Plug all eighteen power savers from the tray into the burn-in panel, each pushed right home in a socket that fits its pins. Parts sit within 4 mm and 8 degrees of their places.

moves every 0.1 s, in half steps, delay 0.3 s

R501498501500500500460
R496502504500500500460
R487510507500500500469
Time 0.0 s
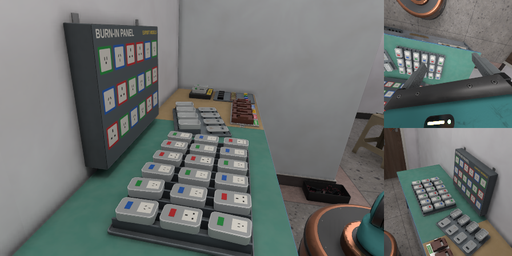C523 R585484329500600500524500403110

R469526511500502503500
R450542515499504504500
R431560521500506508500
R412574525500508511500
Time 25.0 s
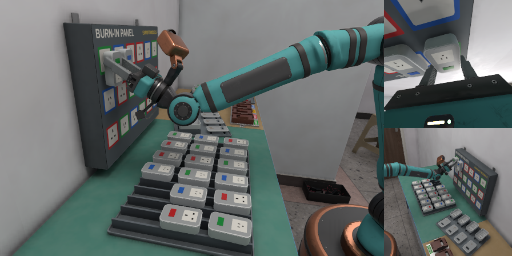C523 R447521414416449515482501402053

R487498504
R500498500
R501498499
R501498499499500496515
hold
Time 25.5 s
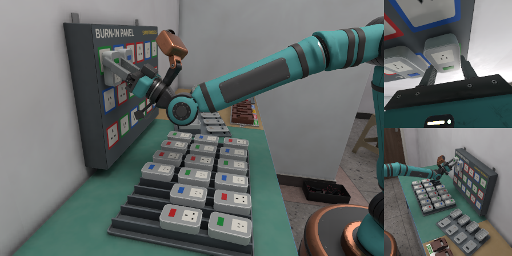C523 R447521414416449515482501402053

hold
hold
R508494500
R517496497
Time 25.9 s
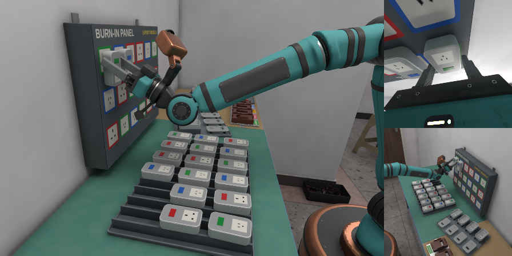C523 R446522414415450515482501402068

R531496495
R550500488499496493500
R564506482497492483500
R567516479493488470500
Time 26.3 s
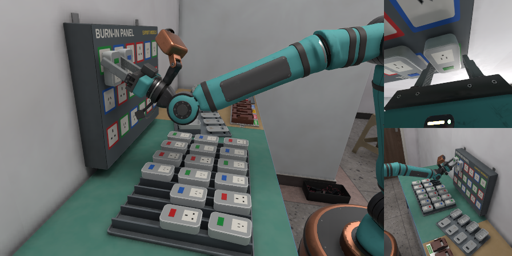C523 R448521414415450515482501402068

R565524478490486462500
R554538478490484456500
R548550478490484453500
R541560479490486453500
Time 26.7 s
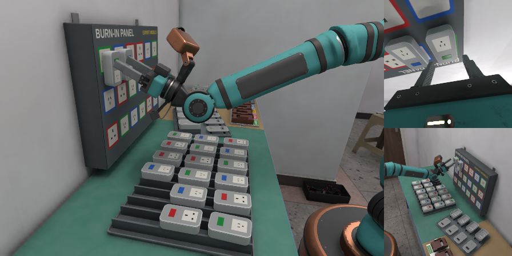C523 R458523411409460512486500401068

R535564479490488453500
R531568480492490452500
R527570482490492450500
R523574483490494450500
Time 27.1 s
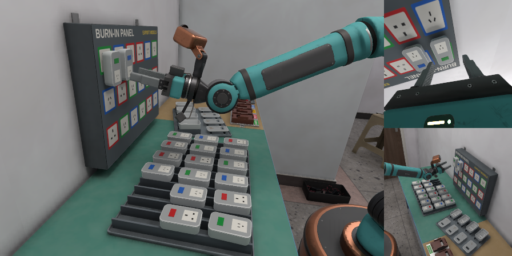C523 R466532408401486505495497400068

R520574483490496450500
R517574483492498452500
R516574482493498450500
R514574483495500452500
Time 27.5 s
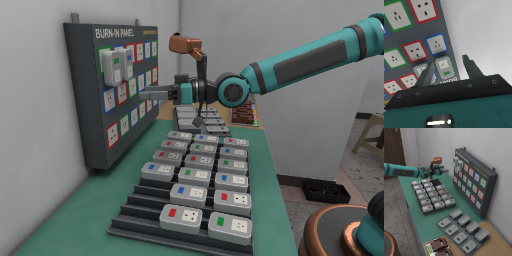C523 R470545405401515501498493400068

R514576486496500450500
R514576489496504450500
R514574489496506450500
R513574490497506452500
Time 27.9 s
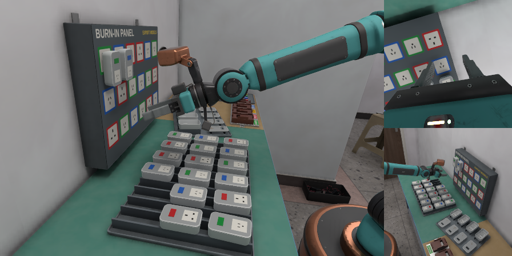C523 R472558402410543498497490401068

R511572492500508452500
R510570493500508452500
R507568493503510452500
R506562494503510455500
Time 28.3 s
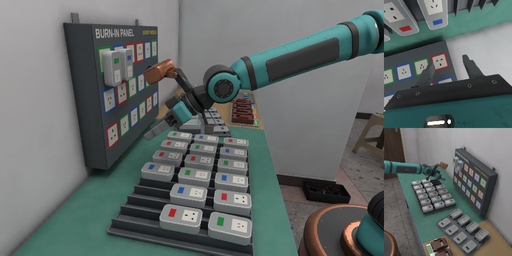C523 R474572400426567500491491401068

R501556496504510462500
R499544499503508472500
R496534501503506480500
R496524501501504487500
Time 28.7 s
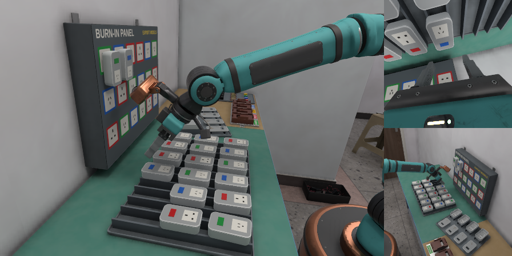C523 R475584399447585505483496401068

R496514501
R497508500
hold
hold
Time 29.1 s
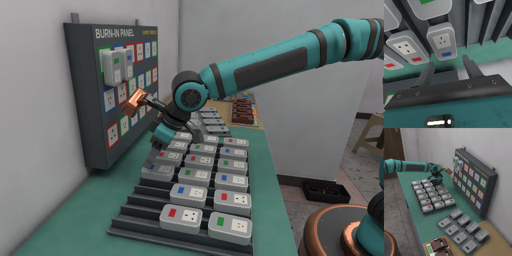C523 R474590399458590509480500402068

hold
R501506499
R501516499
R501530499
R501538499
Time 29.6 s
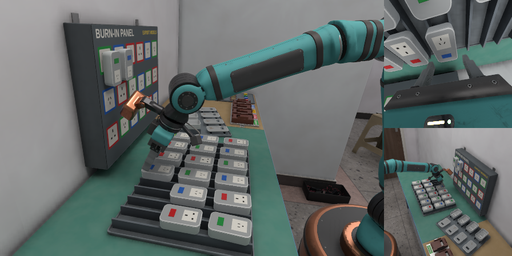C523 R474591399459591509480500402068

R501538499
R501530499
R501518499
hold
